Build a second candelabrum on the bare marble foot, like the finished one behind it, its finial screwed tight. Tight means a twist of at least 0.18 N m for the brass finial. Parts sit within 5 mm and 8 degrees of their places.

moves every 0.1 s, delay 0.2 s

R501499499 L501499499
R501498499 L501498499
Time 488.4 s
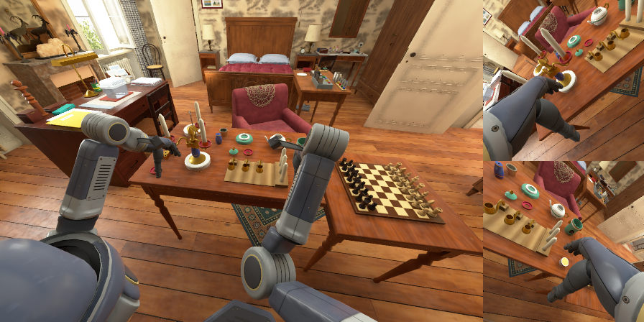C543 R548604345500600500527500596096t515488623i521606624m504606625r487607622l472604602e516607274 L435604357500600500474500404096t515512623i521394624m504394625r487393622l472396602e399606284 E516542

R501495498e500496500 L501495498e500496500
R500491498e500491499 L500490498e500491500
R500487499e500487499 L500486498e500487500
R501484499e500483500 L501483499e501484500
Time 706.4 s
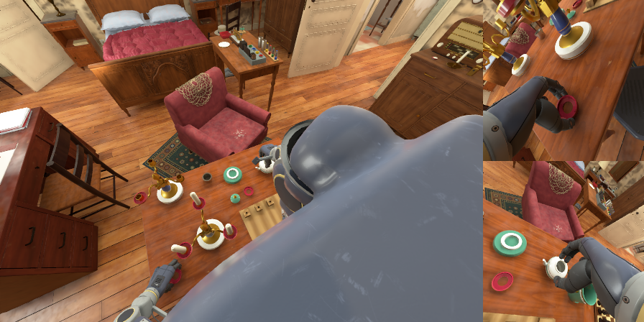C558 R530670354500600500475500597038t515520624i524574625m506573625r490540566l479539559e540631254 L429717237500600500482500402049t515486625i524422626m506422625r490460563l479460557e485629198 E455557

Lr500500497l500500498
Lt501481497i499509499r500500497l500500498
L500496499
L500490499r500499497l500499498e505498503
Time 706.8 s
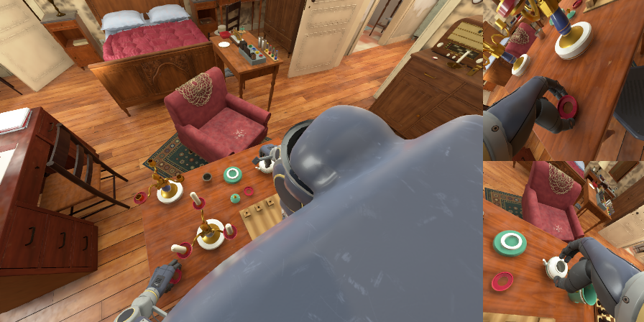C558 R530670354500600500475500597038t515520624i524574625m506573625r490540566l479539559e540631254 L429717237500600500482500402048t515486624i524423625m506423625r490460560l479460554e485629198 E455557

L500483500
L499475503500501500500
L497468508500502500500r500499499l500499498
L494463514500503500500
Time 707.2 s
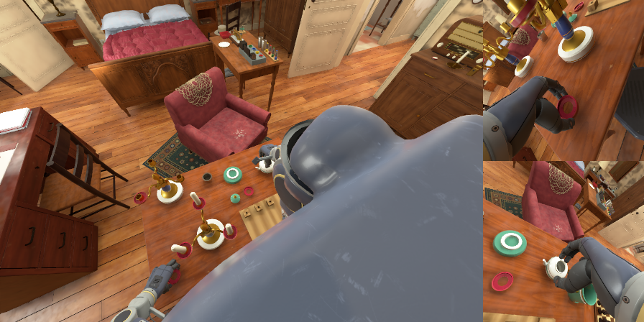C558 R530670354500600500475500597038t515520624i524574625m506573625r490540566l479539559e540631254 L429710238500600500481500402048t515486624i524423625m506423625r490459557l478459552e488628199 E455557

L491461521500504500500
L488462529500504499500r499499499
L488464535500503499500
L488467538501503500500
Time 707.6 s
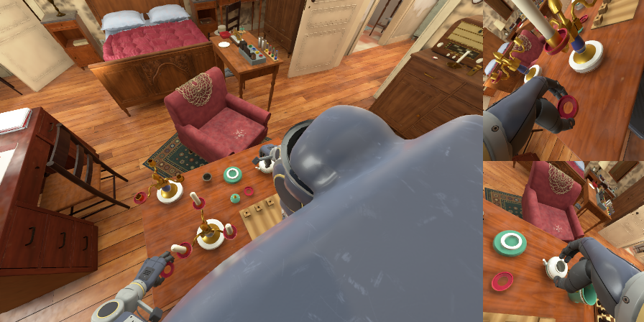C558 R530670354500600500475500597038t515520624i524574625m506573625r490540566l479539559e540631254 L425693247500600500476500403048t515486624i524423625m506423625r490458556l478458551e484629197 E455557

L489471541501504500500
L491473543500504500500
L493475545500504500500
L495477546501503500500
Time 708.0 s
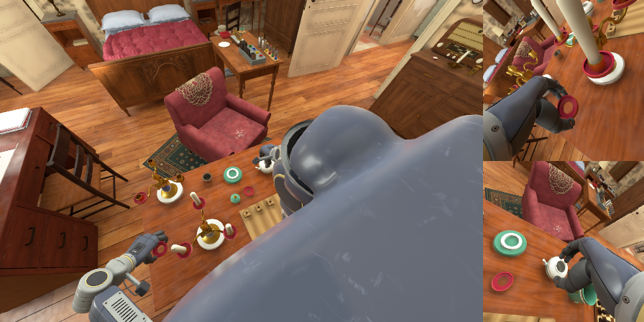C558 R530670354500600500475500597038t515520624i524574625m506573625r490540566l479539559e540631254 L420679266500600499470499405048t515486624i524423625m506423625r490458556l478458551e469634197 E455557

L497479547501503500500
L499480547501504500500
L501482548501504500500
L504483549501503500500
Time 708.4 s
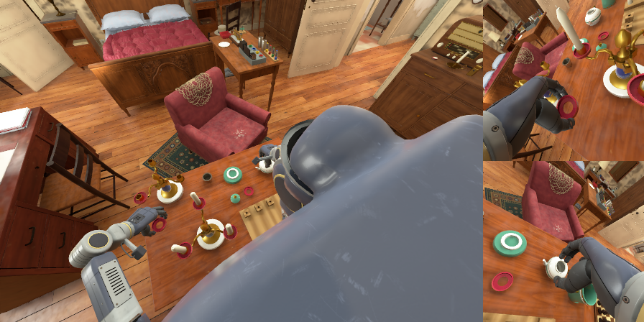C558 R530670354500600500475500597038t515520624i524574625m506573625r490540566l479539559e540631254 L418670287500600499465499406048t515486624i524423625m506423625r490458556l478458551e448635202 E455557

L506484549501503500500
L508486549501503500500e464484533
L510488548501503500500
L511491546501504500500
